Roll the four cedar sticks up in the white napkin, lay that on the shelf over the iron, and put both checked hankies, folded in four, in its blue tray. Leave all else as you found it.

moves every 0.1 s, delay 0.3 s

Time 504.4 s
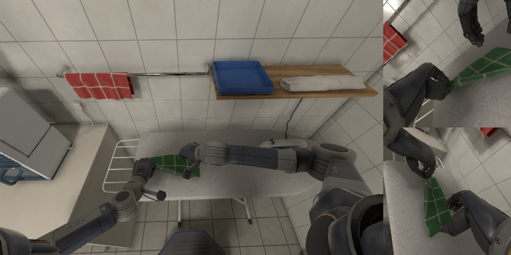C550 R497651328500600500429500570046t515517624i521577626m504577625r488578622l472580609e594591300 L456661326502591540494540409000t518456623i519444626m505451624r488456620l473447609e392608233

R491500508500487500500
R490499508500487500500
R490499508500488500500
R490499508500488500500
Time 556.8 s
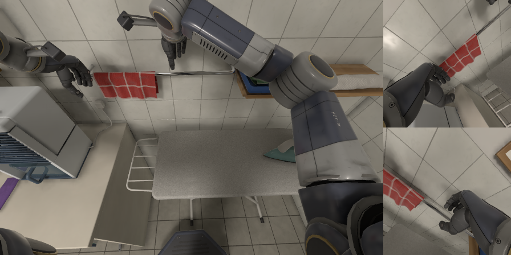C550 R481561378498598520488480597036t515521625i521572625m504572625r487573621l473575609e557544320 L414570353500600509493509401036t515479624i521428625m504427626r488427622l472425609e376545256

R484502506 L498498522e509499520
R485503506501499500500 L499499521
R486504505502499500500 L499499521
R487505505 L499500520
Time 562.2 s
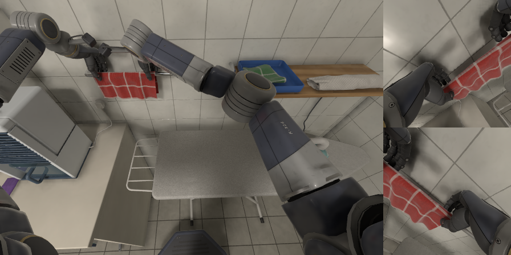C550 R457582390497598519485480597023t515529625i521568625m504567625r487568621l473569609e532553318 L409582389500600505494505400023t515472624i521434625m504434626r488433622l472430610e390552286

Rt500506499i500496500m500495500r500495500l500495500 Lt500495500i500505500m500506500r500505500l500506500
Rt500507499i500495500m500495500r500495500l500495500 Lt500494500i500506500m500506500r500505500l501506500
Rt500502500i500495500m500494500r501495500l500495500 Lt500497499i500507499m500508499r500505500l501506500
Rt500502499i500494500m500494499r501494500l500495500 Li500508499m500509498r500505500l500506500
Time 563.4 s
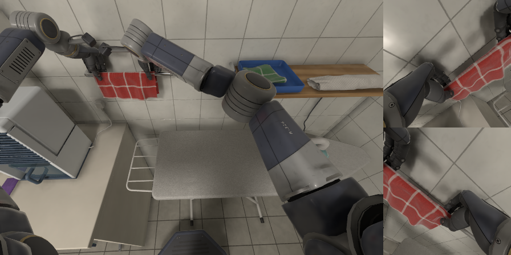C550 R457582390497598520485480597013t515529625i522558628m504555628r487554623l472550610e532553318 L409582389500600505494505400011t515470626i521443626m504445626r486446623l472450610e390552286

Rr501496498 L501498497
Rt501519495r500497498
Ri498487496
hold
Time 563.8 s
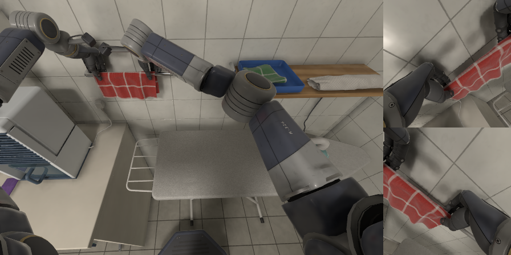C550 R457582390497598520485480597011t515530626i522557627m504554627r487554623l473549610e532553318 L409582388501600505494505400011t515470626i521443626m504445627r486445623l472450610e390552285

hold
hold
hold
hold
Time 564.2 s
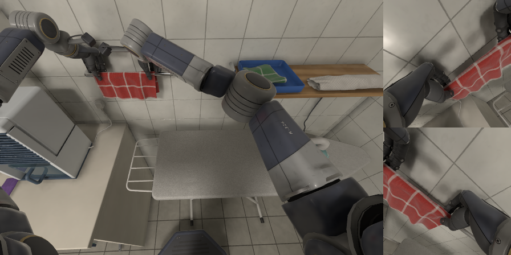C550 R457582390497598520485480597011t515530626i522557627m504554627r487554622l473549610e532553318 L409582388501600505494505400011t515470626i521443626m504445627r486445623l472450610e390552285

R501499495 L501497497
R501498496 L501496497
R501497496
R501496496r501498499 L501495497
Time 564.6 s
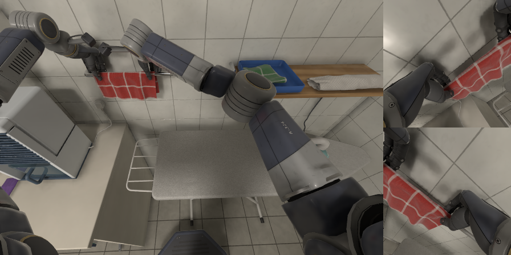C550 R457582390497598520485480597011t515530626i521557627m504554627r487554622l473549610e532553318 L409582388501600505494505400011t515470626i521443626m504445627r486445623l472450610e390552285

R501495496i499487496 L501494497
R501494496 L501493497
R501493496 L502492497
L502491497m500507497
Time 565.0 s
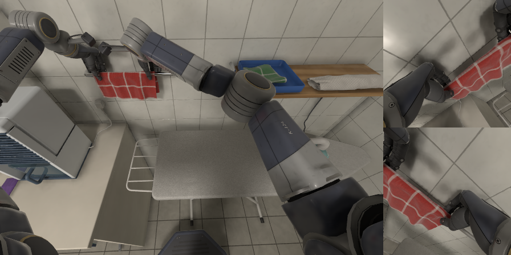C550 R457582390497598519485481597011t515529626i521556627m504554627r487553622l473549610e532553317 L409582388501600504494504400011t515470626i521443626m504445627r486445623l472450610e390552285

R501492496 L502490497
R501491496 L502490497i500510497
R502490495t501522494i499488496m500492496 L502490497l500501500
R502490495 Lt501479494
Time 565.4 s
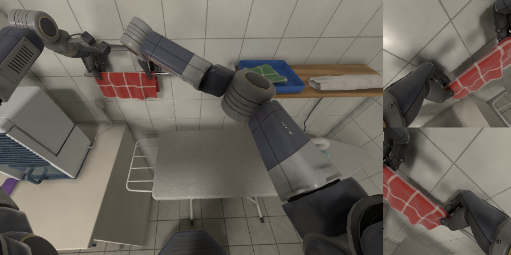C550 R457581390497598519485481597011t515528626i521555627m504553627r488553622l473549610e532553317 L409581388501600504494504400012t515470626i521443626m503445627r486445623l472450610e390551285

R502491496e497493498 L502493496
R502493496 L502495496i499511496
R503498498t501522494 L502499498t500482495i499509497
Rt500510497i499495498m500496499 L501504501t500494498i500504499m501504499
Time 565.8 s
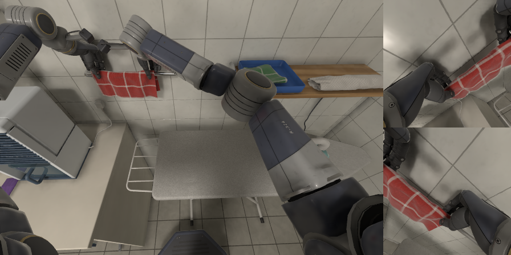C550 R457579390497598520485480597014t515526627i522556627m504555628r488552621l473549610e532552317 L409579388500600505494505400013t516472626i521443627m503444627r487448622l472451610e390551285

R501504502t500511497i499494498 L501504501t500493498
R502502500t501513496i499493497 L501502499t500492498i499505498
R503501499t501514495 L501501498t500490497i499506498m500502499
Rt501515495i499492497m501495497 L502500498t500489496i499507497
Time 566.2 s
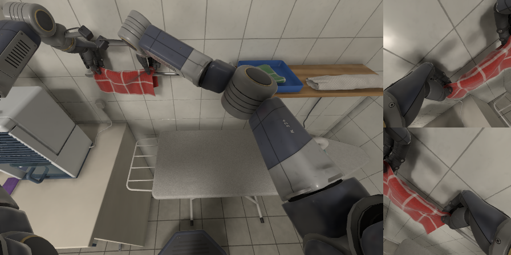C550 R456577391497598520485480597000t515536625i521550626m504550626r488552621l473549610e531550318 L409577389500600506494506400000t516460624i521447626m504450625r487451621l472451610e391550287

R503500500i499492497 Lm500503498
R503499500 L502499499m500503499
R502498499 L501498499
R502498499 L502497499
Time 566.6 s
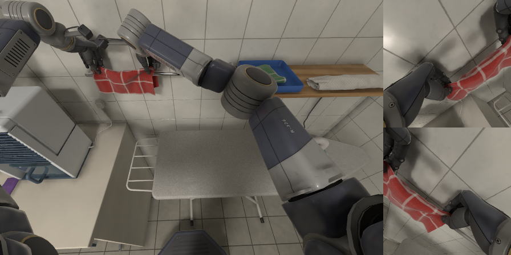C550 R457577391497598519485480597000t515536625i521551626m504549626r488552621l473549610e531550318 L409577389500600505494505400000t516460624i521447626m504450625r487451621l472451610e391550287

R502498498 L502497499
R502497498 L502497498
L501497498
R501497498m500496498 L501497498
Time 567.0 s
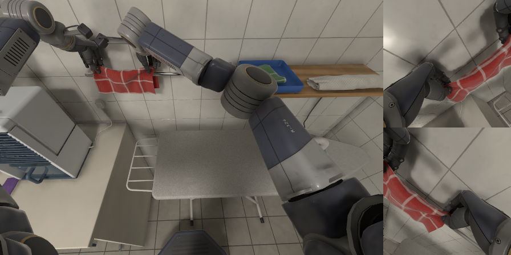C550 R457576391497598519485480597000t515536625i521551626m504549626r488552621l473549610e531550318 L409576389500600505494505400000t516459624i521447626m504450625r487451621l472451610e391549287

R501496498 L501496499
R501495498 L501495499
R502495498 L502495498
R502496499 L502495498
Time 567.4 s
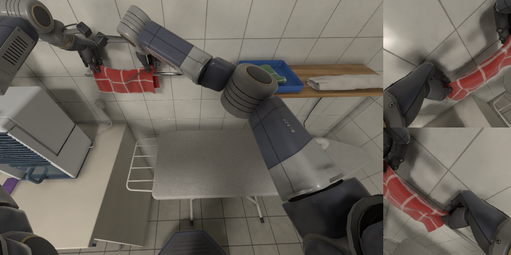C550 R457575391497598519485480597000t515536625i521551626m504549626r488552621l473549610e531549318 L409575389500600505494505400000t516459624i521447626m504450625r487451621l472451610e391549287

R502497499
hold
hold
hold
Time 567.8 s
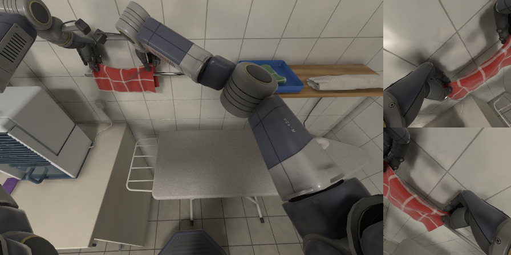C550 R457574391497598519485481597000t515536625i521551626m504549625r488552621l473549610e530548317 L409574389500600505494505400000t516459624i521447626m504450625r487451621l472451610e392548287

hold
hold
hold
hold
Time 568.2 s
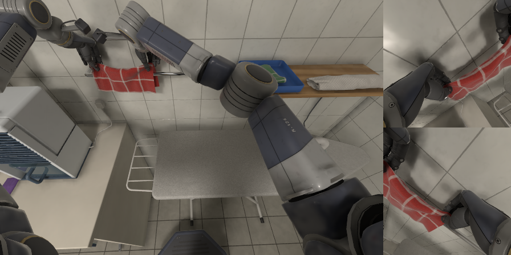C550 R457574391497598519485480597000t515536625i521551626m504549625r488552621l473549610e530548317 L409574389500600505494505400000t516459624i521447626m504450625r487451621l472451610e392548287

hold
hold
R502494498 L502494498501500500500
R502489498501500500500t501516495i499490497m500495498 L502489498502500500500t501488496i500508497m501503498
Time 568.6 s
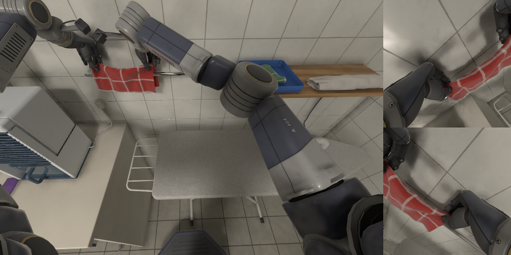C550 R457574391497598519485480597000t515536625i521551626m504549625r488552621l473549610e530548317 L409574389500600505494505400000t516459624i521447626m504450625r487451621l472451610e392548287

R502487497502500500500t501517495 L501486497503500500500
R502487496502500500500 L501486497503500500500i499509497
R502486497502500500500t501518494i500490496 L502486497502500500500
R502485497502500501500m501494497 L502485497502500500500t500488495
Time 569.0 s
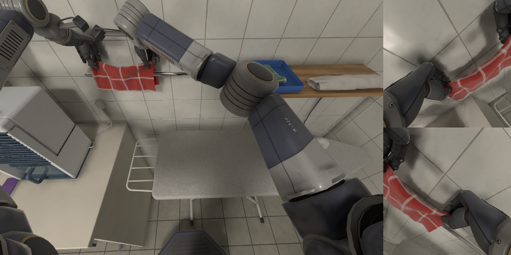C550 R457571391497598520485480597000t515536625i520551626m504549626r488552621l473549610e530547317 L409571389500600507494507400000t516459624i521447626m504450625r487451621l472451610e391547287

R502485497502500501500 L502484497502500500500
R503484497502500500500 L502484497503500500500t501487495
R502482496502500500500 L502482497
R502480495502499501500i498492497 L501479496502500500500m500504499e504497504
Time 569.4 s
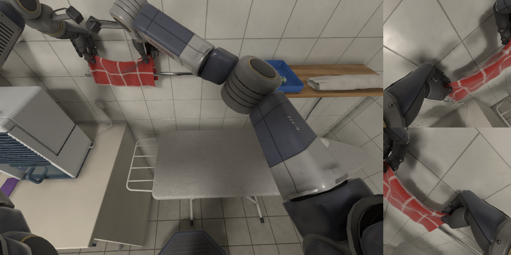C550 R457565390496597523485477596000t514536625i522548625m504549626r488552621l473549610e530545317 L409565388500599510494510401000t516459624i521447626m504450625r487451621l472451610e391546286

R503478494502499501500 L502477494503501500500
R504476494502500500500 L503477494e504498503
R503476493502500500500t503518494 L503477494502500500500e505499505
R503479493502499500500 L503479493502501500500e504501504
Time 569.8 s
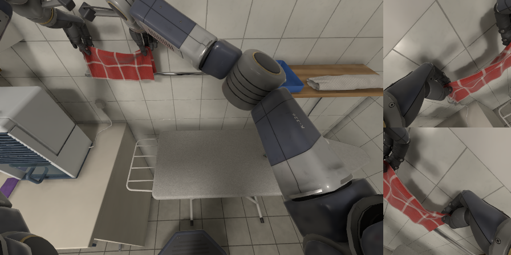C550 R457557389496596526484474595000t514536625i521548625m504549626r488552621l473549610e531542316 L409556387501599514494514401000t516460624i521447626m504451625r487451621l472451610e391543286

R503483492503499500500 L504483492502501500500e502502502
R504488491 L504487491502500500500e500503501
R507492490502499501500 L506491489502500500500e498505499
R508495487e514497503 L508495487e497508498
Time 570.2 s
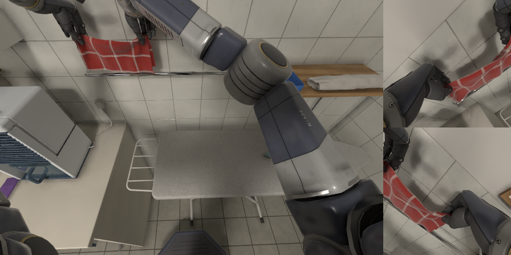C550 R458547387496596529484471594000t513536625i521549625m504548626r488552621l473549610e531537315 L410547385501599517493517402000t516460624i521447626m504451625r487451621l472451610e392543287

R511497483500499500500 L511497483501500500500e496510498
R513496481500499500500 L513496481e495510495
R515497480 L515497479501500500500
R516498479500499500500 L516498479501500500500
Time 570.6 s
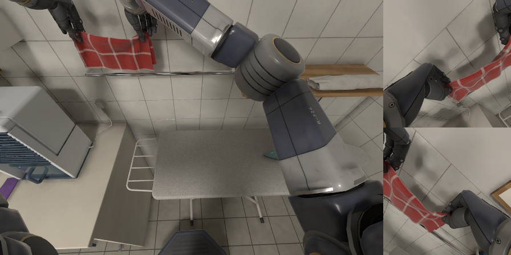C550 R460544382494595532483468593000t513536625i521549625m504548626r488552621l473549610e536536316 L412544381501598520493520402000t516460624i521447626m504451625r487451621l472451610e391545286

R517498481500498500500 L517498480
R517499484 L517499482501500500500
R517502486500499500500 L517501485
R517505488 L517504487
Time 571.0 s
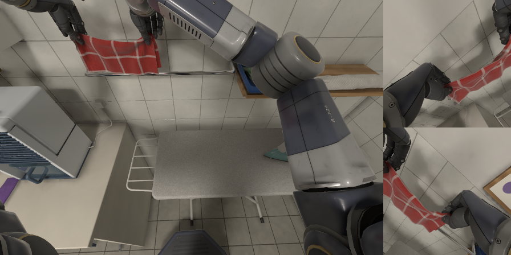C550 R467543374494595532481467593000t513536625i521549625m504548626r488552621l473549610e544535318 L418543372501598522493522403000t516460624i521447626m504451625r487451621l472451610e388548283

R518509489 L518508488500500499500
R519512489e522507501 L519512489e498506498
R520515490e524508500 L520516489
R521518490500499500500 L521518489501500500500
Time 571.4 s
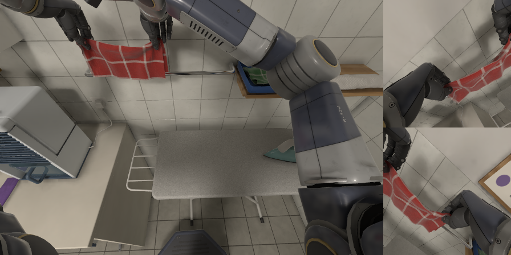C550 R474544369493594532480467592000t513536625i521549625m504548626r488552621l473549610e553537319 L426544366501597523493523403000t516460624i521447626m504451625r487451621l472451610e386549281

R521520491 L521520491
R521521493 L521521492500499500500
R520522495 L521521493
R520522495 L521521494
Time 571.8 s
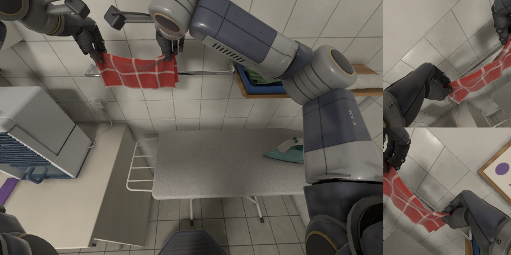C550 R482552365493594533479467592000t513536625i521549625m504548626r488552621l473549610e563541319 L434552362502597524493524403000t516460624i521447626m504451625r487451621l472451610e385553280

R520522495e522514495 L520522495e504507504
R520522496499500500500e522513494 L519522496
R519523497e519516494 L519523496
R519525497499500500500e519518493 L520525496501500500500
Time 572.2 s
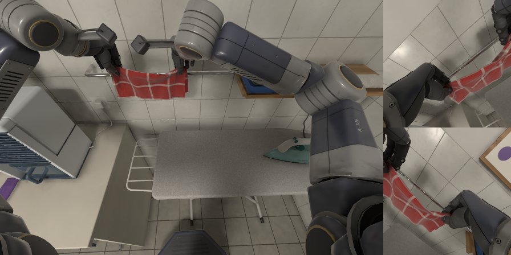C550 R491562363493594532479467592000t513536625i521549625m504548626r488552621l473549610e573548318 L443562360502597523494523403000t516460624i521447626m504451625r487451621l472451610e386558282

R519527497499500499500e521518492 L520526497
R519527498e520518490 L519527497e503508504
R519529498499500500500e520520489 L519529497e507514506
R519530498499500500500e521521487 L519530497
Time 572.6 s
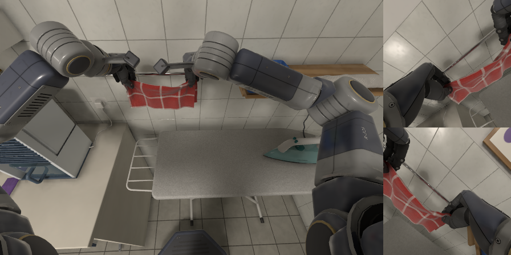C550 R499573362493595531479468592000t513536625i521549625m504548626r488552621l473549610e583555315 L451573359501597524494524403000t516460624i521447626m504451625r487451621l472451610e387563283

R519531498e519521486 L519532498
R519533498499500500500e519523484 L519533498
R520534499e517522483 L519534499
R518532500499500499500e515519484 L518532499
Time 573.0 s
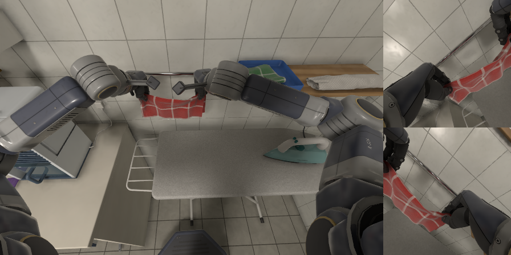C550 R507587362493595530479469593000t513536625i521549625m504548626r488552621l473549610e591564310 L459587358501597524494524403000t516460624i521447626m504451625r487451621l472451610e390569286

R511519499e509512490 L511519499
R503505498500500500500e502504497 L503505499
hold
R499499499
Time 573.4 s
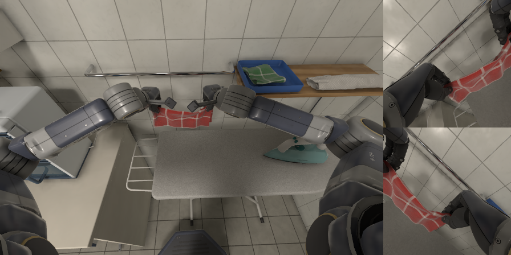C550 R515601362494596529479471593000t513536625i521549625m504548626r488552621l473549610e599573303 L467601358501597524494524403000t516460624i521447626m504451625r487451621l472451610e394577288

hold
hold
R500499500 L500499499
R499499500 L499499499
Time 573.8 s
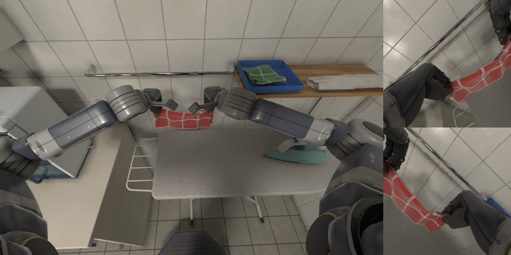C550 R515601362494596529479470593000t513536625i521549625m504548626r488552621l473549610e600574302 L468601358501597524494524403000t516460624i521447626m504451625r487451621l472451610e395577289

hold
hold
hold
hold
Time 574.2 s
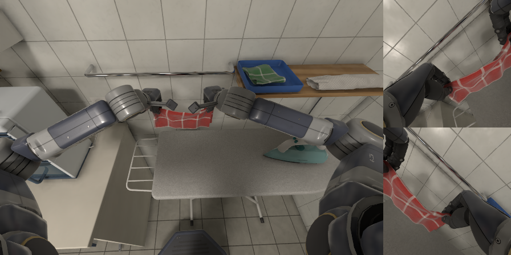C550 R515601362494596529479471593000t513536625i521549625m504548626r488552621l473549610e599574302 L467601358501597524494524403000t516460624i521447626m504451625r487451621l472451610e395577288

L500500499
R504509499 L503509499
R510526500 L509525500
R513535500e509519484 L514535500
R514535499e509517483 L514536499
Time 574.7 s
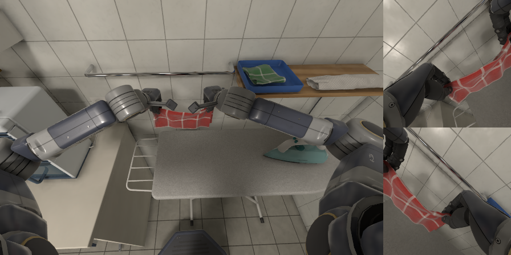C550 R515602362494596529479470593000t513536625i521549625m504548626r488552621l473549610e600574302 L467602358501597524494524403000t516460624i521447626m504451625r487451621l472451610e395577288

R512532499e507517484 L512532499
R508529499e504516487 L509528499
R505525499e502514490 L506525499
R503522499e501512492 L503522499
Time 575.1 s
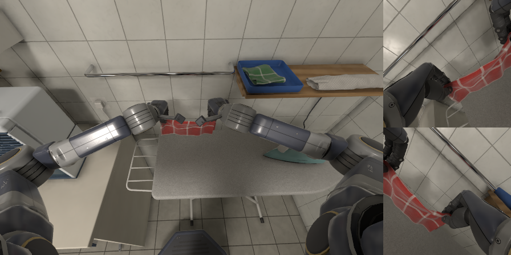C550 R521617363494596529479471593000t513536625i521549625m504548626r488552621l473549610e603582296 L472617359501597524494524403000t516460624i521447626m504451625r487451621l472451610e398585288

R502520499e499510494 L502520499
R503518499 L501518499
R502516499 L501515499
R501513499 L501513499
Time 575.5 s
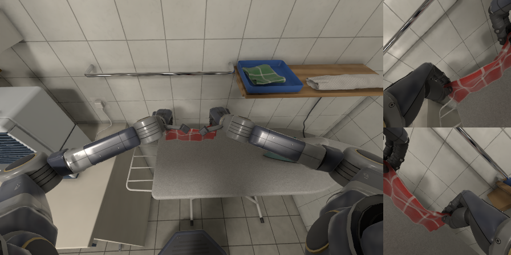C550 R523628363494596529479471593000t513536625i521549625m504548626r488552621l473549610e604588291 L475628359501597524494524403000t516460624i521447626m504451625r487451621l472451610e401591287

R500508499 L501509499
R500503499
hold
hold
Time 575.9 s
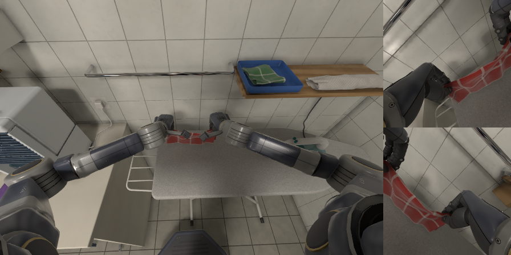C550 R524635363494596529479470593000t513536625i521549625m504548626r488552621l473549610e604592288 L476635359501597524494524403000t516460624i521447626m504451625r487451621l472451610e402595286

hold
hold
R499499498
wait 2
R500499499
hold
R500500499 L499501498
R501506498 L499506498
R501512498 L499512498e500502499
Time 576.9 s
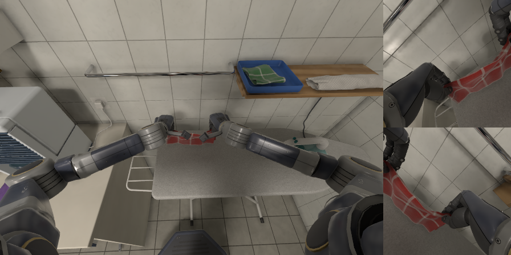C550 R524635363494596529479471593000t513536625i521549625m504548626r488552621l473549610e604593288 L476635359501597524494524403000t516460624i521447626m504451625r487451621l472451610e402595285

R501513497 L499513497
R500512496 L499512497
R501511495501500500500e499505495 L500511495501500500500
R501510493 L500510492502500500500
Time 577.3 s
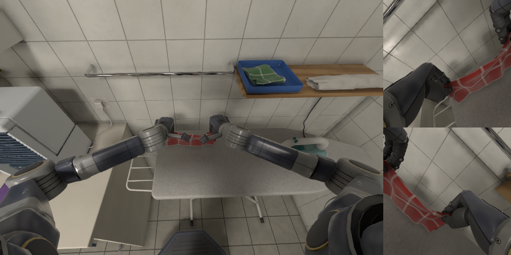C550 R524639363494596529479471593000t513536625i521549625m504548626r488552621l473549610e603594287 L475639359501597524494524403000t516460624i521447626m504451625r487451621l472451610e402596285

R501509491502500500500 L500509490502500500500
R501509489502500501500 L500509488502500500500
R500508488 L501508488503500500500
R500508487501500500500 L501508488
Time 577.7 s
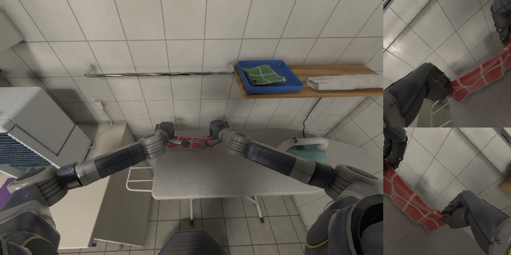C550 R524644360494595530479470593000t513536625i521549625m504548626r488552621l473549610e603598284 L475644357501597526494526404000t516460624i521447626m504451625r487451621l472451610e402599282

R501509487501500500500 L500509488502500500500
R501509488 L500509488
R501509488 L501510487501500500500
R500510487501500500500 L501510486501500500500e499505492
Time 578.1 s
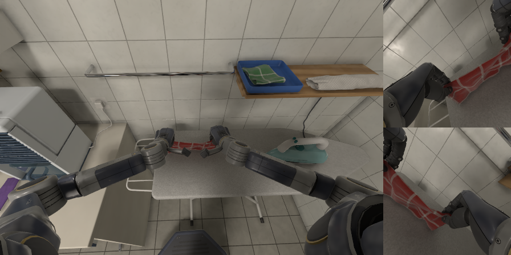C550 R525648356493594532479467592000t513536625i521549625m504548626r488552621l473549610e604602278 L476648352501596529494529404000t516460624i521447626m504451625r487451621l472451610e402603278

R500510486 L501510486501500500500e499505492
R500510486 L501510486502500500500e499506491
R501509486 L501510486
R501509486e502503490 L501509486501500499500
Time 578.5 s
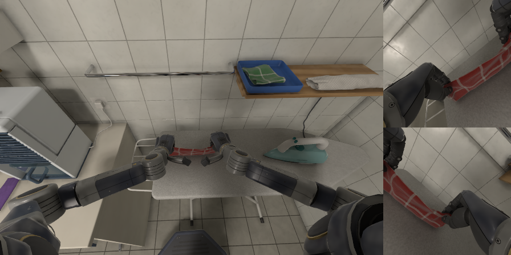C550 R525653351493594533479466592000t513536625i521549625m504548626r488552621l473549610e604606272 L476653347501595531494531405000t516460624i521447626m504451625r487451621l472451610e402607273

R501510487e501503490 L500509487501500500500
R501510487e501503490 L501509487501500500500
R501509487e501502491 L501509487
R501508487e501501492 L500509487499500500500
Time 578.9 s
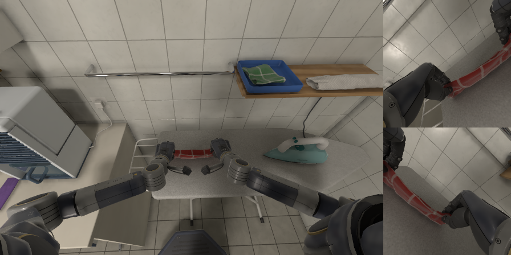C550 R525657345493594533479466592000t513536625i521549625m504548626r488552621l473549610e604608266 L477657341502594533495533406000t516460624i521447626m504451625r487451621l472451610e401609269

R501508487499500500500 L500509487
R501508487 L501508487499500500500
R501508487499500500500 L501508487
R500508488 L501508488499500500500
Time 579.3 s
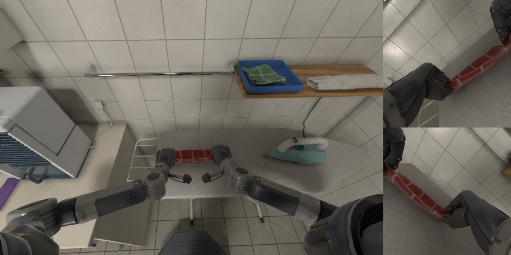C550 R526661340493594533479466592000t513536625i521549625m504548626r488552621l473549610e604609262 L477661336502594533495533406000t516460624i521447626m504451625r487451621l472451610e401611265

R500507489499500499500 L500507489498500500500
R500506490498500499500 L500506490
R501505492498500500500 L500505492498500501500
R501505493498500500500 L500505493498500501500
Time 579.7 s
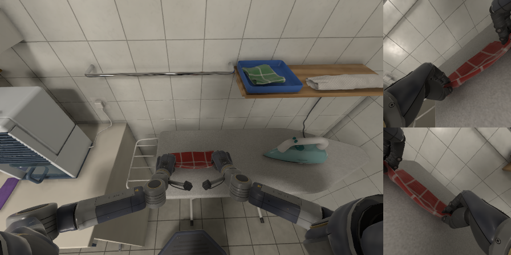C550 R526665334493595532479468592000t513536625i521549625m504548626r488552621l473549610e605609258 L478665331502595532494532405000t516460624i521447626m504451625r487451621l472451610e401612263

R500505494498500499500 L501505493498500500500
R500504494498500499500 L500504494498500500500
R500503494498500500500 L500503495498500500500
R500503495498500500500 L500503496498500500500
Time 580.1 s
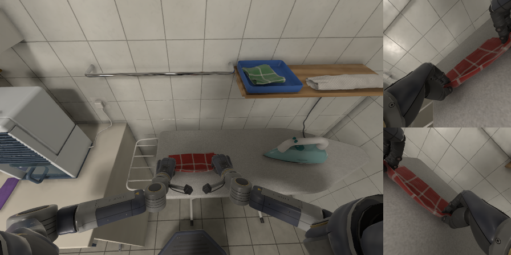C550 R527668331493596529479470593000t513536625i521549625m504548626r488552621l473549610e605609257 L478668327501596529494529404000t516460624i521447626m504451625r487451621l472451610e401612262

hold
L500500498
hold
hold
